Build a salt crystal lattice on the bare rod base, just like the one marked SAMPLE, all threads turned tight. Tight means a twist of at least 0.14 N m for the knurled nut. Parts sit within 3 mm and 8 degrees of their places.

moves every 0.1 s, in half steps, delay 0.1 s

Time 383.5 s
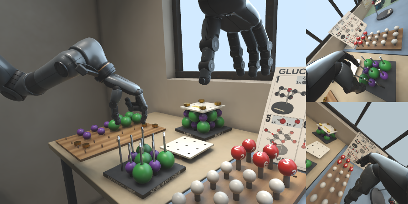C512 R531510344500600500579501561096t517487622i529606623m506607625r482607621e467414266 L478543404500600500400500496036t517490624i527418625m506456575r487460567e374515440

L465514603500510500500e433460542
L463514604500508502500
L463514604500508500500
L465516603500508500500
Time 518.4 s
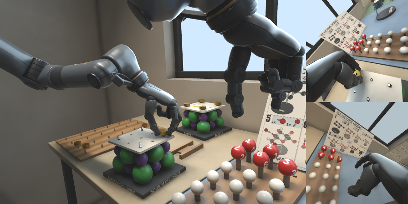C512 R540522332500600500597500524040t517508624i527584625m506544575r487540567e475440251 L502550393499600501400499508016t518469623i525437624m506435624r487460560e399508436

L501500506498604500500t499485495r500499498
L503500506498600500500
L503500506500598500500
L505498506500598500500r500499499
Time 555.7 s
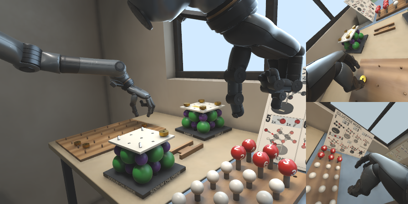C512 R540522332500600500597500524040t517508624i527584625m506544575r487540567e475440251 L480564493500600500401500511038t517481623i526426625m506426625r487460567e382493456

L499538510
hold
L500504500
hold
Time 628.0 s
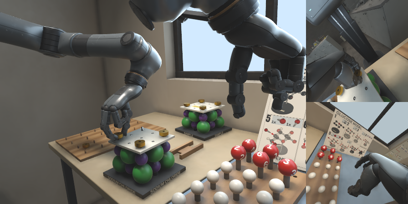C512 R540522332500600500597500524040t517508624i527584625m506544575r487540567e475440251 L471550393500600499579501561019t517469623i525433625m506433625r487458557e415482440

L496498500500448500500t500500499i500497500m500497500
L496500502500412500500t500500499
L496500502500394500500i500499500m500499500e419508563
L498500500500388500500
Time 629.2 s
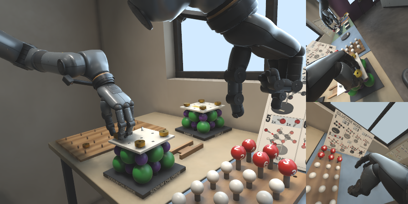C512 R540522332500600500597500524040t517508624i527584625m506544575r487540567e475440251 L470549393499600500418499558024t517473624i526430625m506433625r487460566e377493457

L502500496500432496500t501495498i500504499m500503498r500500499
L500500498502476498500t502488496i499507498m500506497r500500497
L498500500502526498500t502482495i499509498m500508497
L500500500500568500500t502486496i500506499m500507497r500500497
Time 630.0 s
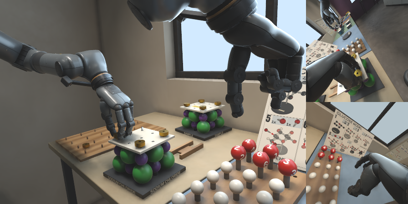C512 R540522332500600500597500524040t517508624i527584625m506544575r487540567e475440252 L470550393500600501428500570018t517469623i525434624m506435624r487460562e379489458

L500498500500602500500
L500498500498608502500t501486496r500499498
L500498500498612502500r500499498
L500498498498612502500
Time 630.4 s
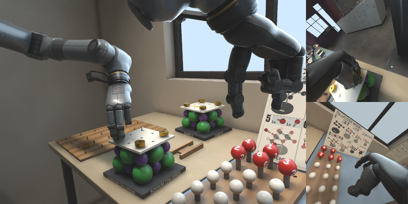C512 R540522332500600500597500524040t517508624i527584625m506544575r487540567e475440251 L471550394501600500496500600017t517468623i525433624m506435624r487459559e395483455

L498498498500612500500
L498498498500604500500t501491497i500504499m500505498r500499500
L498498500502582500500t500498500i500501500m500501500r500500501e558486451
L498498500502546500500t501500500i500499500m500499500
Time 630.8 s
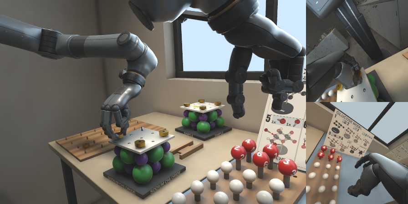C512 R540522332500600500597500524040t517508624i527584625m506544575r487540567e475440251 L471550393500600499570501571018t516469623i525434624m506435624r487458557e412483442

L496498500502498500500t500501500i500498500m500498500
L496498502502452500500i500497500m500497500
L496500502500414500500t500500499e444508551
L498500502500394500500i500499500
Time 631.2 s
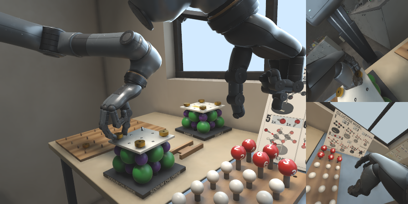C512 R540522332500600500597500524040t517508624i527584625m506544575r487540567e475440252 L471549393500600500573500569023t516472623i525432624m506433625r487459558e413482442

L498500500500388500500i500502500
L498500500500388500500
L498500500500388498500t500502500r500500501e410496548
L498500500500392498500
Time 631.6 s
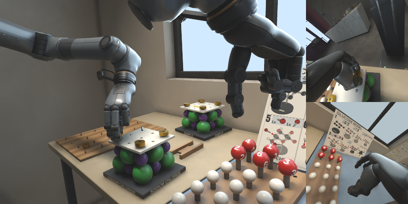C512 R540522332500600500597500524040t517508624i527584625m506544575r487540567e475440252 L470549394499600501502499600023t516471622i525432624m506431625r487459558e396484454

L500500498498398498500e419528519
L500500496498400498500t501500501i500499501m500503500r500501508
L500500496500400498500t501498501i500498501m500501500e434574484
L500498496500400496500t500497501
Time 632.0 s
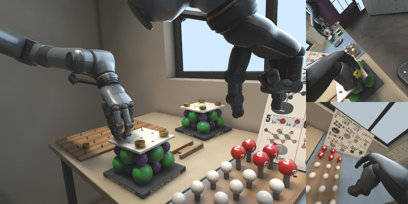C512 R540522332500600500597500524040t517508624i527584625m506544575r487540567e475440251 L470550393499600501432499573025t516473623i525431624m506432625r487459561e380488458

L500498496500410496500t500496501m500499500
L502496498500428496500t500499500i500503500m500502500
L502498498500456498500t501493498i499507499m500506499r500500499
Lt501487495i499510497m500509497r500500497
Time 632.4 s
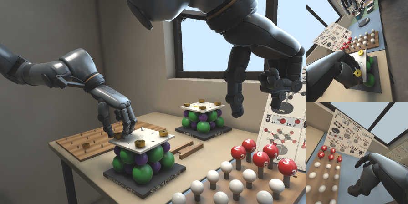C512 R540522332500600500597500524040t517508624i527584625m506544575r487540567e475440252 L470549393500600500402500518023t517471624i526431625m506432625r487460567e373504450

L500500500502496500500t502483494i499510497m500510496
Li499508498m500508497r500500497
Lt502483495m500508497r500500497
Lt502484495i499508498r500500497
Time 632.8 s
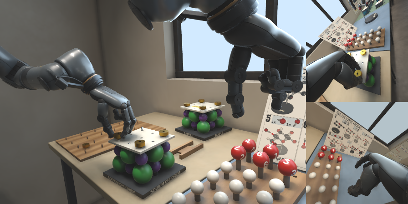C512 R540522332500600500597500524040t517508624i527584625m506544575r487540567e475440252 L470549393500600500400500510017t517469623i525434624m506435624r487460564e373506449

L500498500500516500500r500500497
L500498500500540500500r500500497
L500500502500568500500
L500500502498590500500r500499498
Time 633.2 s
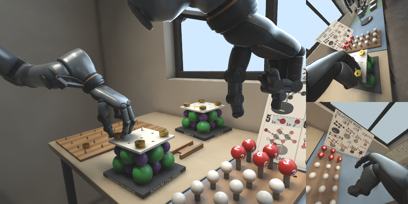C512 R540522332500600500597500524040t517508624i527584625m506544575r487540567e475440252 L470549393500600501403500523017t517469623i525434624m506435624r487459560e373503451

L500500502498600500500
L500500504498600500500
L500500504500598500500r500499499
L500498502500602500500
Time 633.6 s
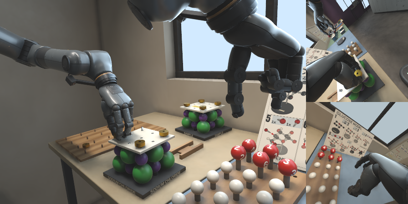C512 R540522332500600500597500524040t517508624i527584625m506544575r487540567e475440252 L470550393500600500441500581017t517469623i525434625m506435624r487459558e382486458

L500498502498608500500
L500498500498610502500
L500498500500612502500
L500498500502614500500
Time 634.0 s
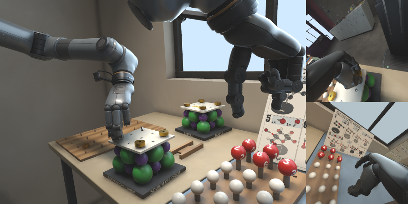C512 R540522332500600500597500524040t517508624i527584625m506544575r487540567e475440251 L471550393501600499514501599017t517468623i525434625m506435624r487458557e398483452

L498498500502606500500t501490497i500506498m500506498e579484441
L498498500500584502500t500498500i500501500m500501500
L498498500500550502500t500501500i500499500m500499500
L496498502502502500500i500498500m500498500
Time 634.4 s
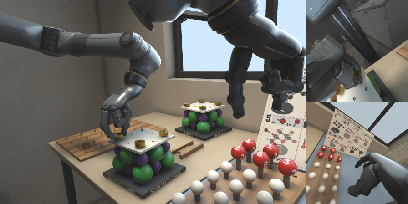C512 R540522332500600500597500524040t517508624i527584625m506544575r487540567e475440251 L471550393500600499578501562018t517470623i525434624m506435624r487458557e415482440

L496500502502456500500t500501500i500498500m500498500
L496500502500418500500t500501500i500497500m500498500
L498500500500396500500i500499500m500498499e425508561
L498500500500388500500t501501499
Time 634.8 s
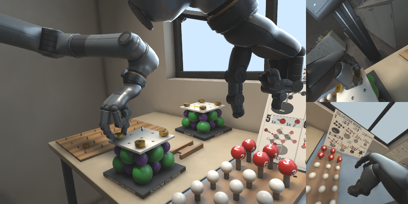C512 R540522332500600500597500524040t517508624i527584625m506544575r487540567e475440252 L471549393500600500561500579023t516472623i525432625m506432625r487458557e410483444

L498500500500386498500t501502500m500499500r500501501
L498500498500386498500t500502500r500501502
L498500498498390498500
L498500498498398498500e422522521
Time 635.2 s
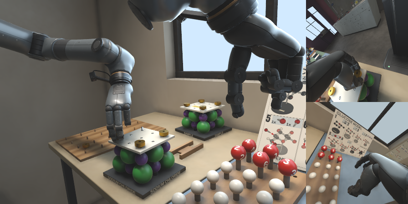C512 R540522332500600500597500524040t517508624i527584625m506544575r487540567e475440252 L470550394500600502483498599026t517473623i526431625m506431624r487459558e392483456

L498498496498400498500i500499500m500501500r500501508e426550503
L499498494498400498500t500496500i500499500m500500501
L502498496498398496500i500501500m500499500
L502498496498408496500i500501500m500499500
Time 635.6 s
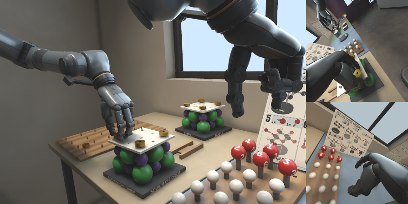C512 R540522332500600500597500524040t517508624i527584625m506544575r487540567e475440252 L470550393499600501421498562026t517473623i526430625m506431625r487460565e378492457

L502496496500426496500t500497501
L502498496500466498500t501497499i500502499m500504499
L502498498500516498500t501490497i500505499m500507498r500500497
L500498502500558498500t502484494i499508498m500510497
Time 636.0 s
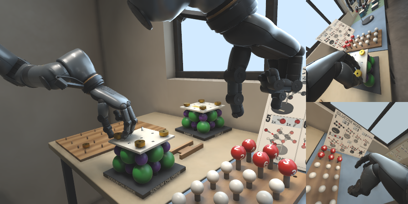C512 R540522332500600500597500524040t517508624i527584625m506544575r487540567e475440252 L470550393500600500401500516023t517470624i526431624m506431624r487460567e373504450

L500498502500586500500m500507498r500500497
L500498502498598500500i499507499m500508498r500500497
L502498504498598500500t500486496r500500497e556422521
L502498502498596500500r500500497
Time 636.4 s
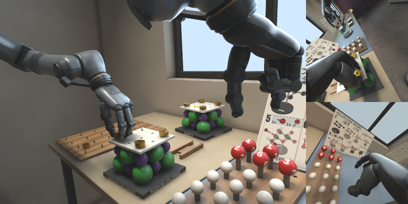C512 R540522332500600500597500524040t517508624i527584625m506544575r487540567e475440252 L470550393500600501425499566018t518468622i525434624m506433624r487460563e378490458

L502498502498600500500m500508497r500500497
L502496502498606500500
L502496500498612500500r500499497
L502498498500612500500
